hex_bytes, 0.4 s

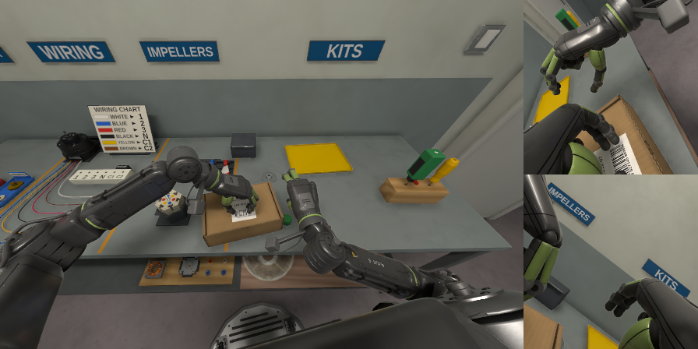R 81 422 342, -10 68 73, -10 -74 67, 60, tips 15 9 124, 23 84 125, 6 84 125, -10 40 66, -21 39 60. L -63 450 288, 0 100 0, -97 0 -25, 32, tips 15 -24 124, 24 -70 125, 6 -71 125, -10 -40 66, -21 -39 59. Base. Head -12 46. Camera 569, 0 72 69, 100 0 0

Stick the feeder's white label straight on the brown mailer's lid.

8047FE7F880080080061B80080080080080080080080080080080080080080080085FAFE61E800800800AB4800800800800800800800800800800800800800800800800800800800800
